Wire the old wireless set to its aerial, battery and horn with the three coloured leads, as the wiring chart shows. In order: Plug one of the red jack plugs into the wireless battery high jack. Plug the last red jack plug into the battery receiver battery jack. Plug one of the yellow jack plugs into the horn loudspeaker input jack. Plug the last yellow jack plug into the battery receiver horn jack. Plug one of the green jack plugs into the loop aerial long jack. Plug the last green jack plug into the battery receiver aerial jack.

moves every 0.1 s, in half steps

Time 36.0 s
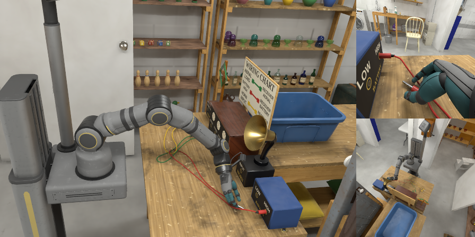C529 R565709469555580475458500409014t512521605i513558606m505536562e488626489

R477510507500524500500i499499500
R478506514500528500500
R478504516500528500500
R486504512500524500500t500501500i500500499
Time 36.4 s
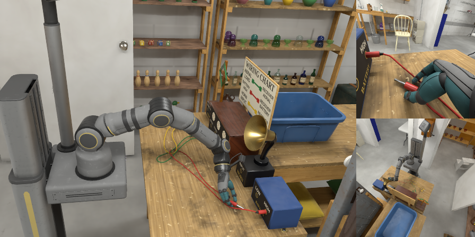C529 R561710471550580466444500417014t512520605i512558606m505536562e490629491

R492504508500516500500
hold
R498502501500504500500
hold
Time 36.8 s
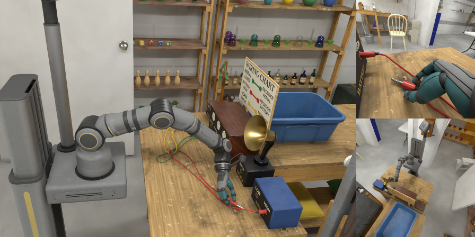C529 R561711471548580464440500420013t514521605i513557605m505536562e490631492

Rt499500500
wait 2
R500502500t499505500i500497501
R502504499
R501506497t499506500i500495500
Rt499506500i500493500
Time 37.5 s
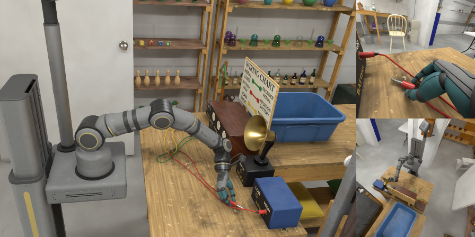C529 R561711471548580463439500420008t513525605i513556606m505536562e491631492

R502508499t499505500i500492500
R502510499t499506499i500492499
Rt499506500i501490499
Rt500507498i501490497
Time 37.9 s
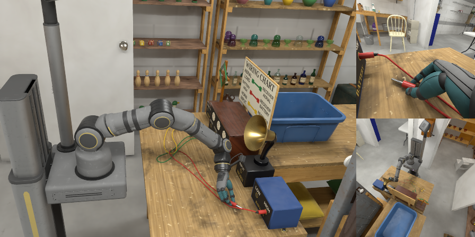C529 R560710471548579463439500420003t513529605i513552607m505536562e491631492

Rt501516494i503480493m500500498
Rt502525489i505471487m500500497
Rt502526489i505470487
Rm500500497
